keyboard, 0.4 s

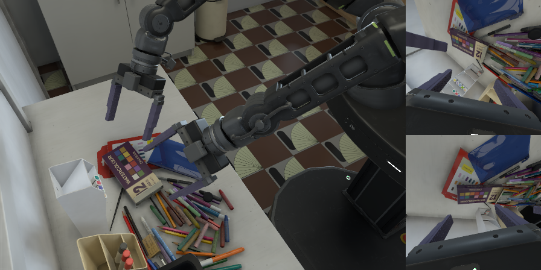R -183 617 543, -31 82 -48, 84 0 -54, 110. L -84 608 401, -75 66 -4, 48 50 -72, 110. Camera 762, 1 77 64, 100 -1 0

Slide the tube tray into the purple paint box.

esc
